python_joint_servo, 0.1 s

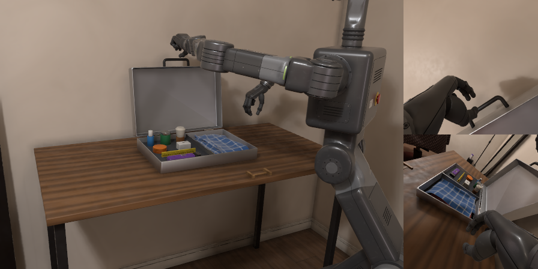R joints 63 71 -70 100 99 -53 -32, 455 -316 142, 0 0 -100, 61 79 0, 24, tips 15 27 124, 24 67 125, 6 67 125, -9 40 66, -21 39 59. L joints 97 9 -93 57 20 -19 77, 734 -83 417, 67 -38 -64, -56 32 -77, 20, tips 15 -31 123, 24 -66 125, 6 -67 124, -10 -40 66, -21 -39 59. Torso joints 354. Base. Camera -260 1251 560, 52 -80 -30, -83 -55 4
right.servo_j([1.106, 1.242, -1.224, 1.741, 1.730, -0.920, -0.551])
right.gripper.move(0.024)
right.move_thumb(0.015, 0.027, 0.124)
right.move_index(0.024, 0.067, 0.125)
right.move_middle(0.006, 0.067, 0.125)
right.move_ring(-0.009, 0.040, 0.066)
right.move_little(-0.021, 0.039, 0.059)
left.servo_j([1.697, 0.152, -1.631, 1.002, 0.346, -0.337, 1.348])
left.gripper.move(0.020)
left.move_thumb(0.015, -0.031, 0.123)
left.move_index(0.024, -0.066, 0.125)
left.move_middle(0.006, -0.067, 0.124)
left.move_ring(-0.010, -0.040, 0.066)
left.move_little(-0.021, -0.039, 0.059)
torso.move(0.354)
base.move(0.000, 0.000, 0.000)

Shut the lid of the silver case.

right.servo_j([1.106, 1.241, -1.225, 1.739, 1.731, -0.921, -0.552])
right.gripper.move(0.025)
right.move_ring(-0.010, 0.040, 0.066)
left.servo_j([1.691, 0.147, -1.628, 0.992, 0.341, -0.335, 1.349])
left.gripper.move(0.026)
left.move_thumb(0.015, -0.026, 0.124)
left.move_index(0.024, -0.068, 0.125)
left.move_middle(0.006, -0.068, 0.125)
left.move_little(-0.021, -0.039, 0.060)
